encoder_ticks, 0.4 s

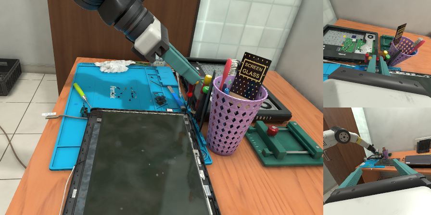R joints 18 40 1 123 87 77 14, 562 -24 256, 30 95 -7, 95 -30 1, 110. L joints 20 69 -38 55 83 11 -57, 804 686 116, 61 51 -61, 64 -77 0, 11. Camera 1041 243 343, -48 69 -54, 77 62 12
2253,2508,2054,3449,3034,2928,2202,110,2277,2836,1619,2676,2995,2171,1399,11

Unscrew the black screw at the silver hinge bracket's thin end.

2254,2508,2054,3449,3034,2928,2202,110,2154,3013,1199,2594,2804,2304,2105,0
